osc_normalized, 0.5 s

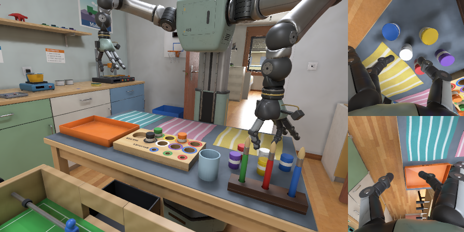R 479 -338 270, 1 1 -100, -15 99 1, 56, tips 0 -38 145, 23 99 132, 0 36 147, -23 99 132. L 458 463 73, -4 4 -100, 82 -57 -5, 51, tips 0 35 145, 23 -103 129, 0 -34 147, -23 -103 129. Base. Camera 1072 542 318, -77 -56 -29, -59 80 2

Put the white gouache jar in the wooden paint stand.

[0.000, 0.000, 0.000, 0.000, 0.000, 0.000, 0.11, 0.000, 0.000, 0.000, 0.000, 0.000, 0.000, 0.000, 0.000, 0.000, 0.000, 0.000, 0.000, -0.001, -0.001, -0.087, 0.000, 0.000, 0.000, 0.18, 0.000, 0.000, 0.000, 0.000, 0.000, 0.000, 0.000, 0.000, 0.000, 0.000, 0.000, 0.000, 0.000, 0.000, 0.000]
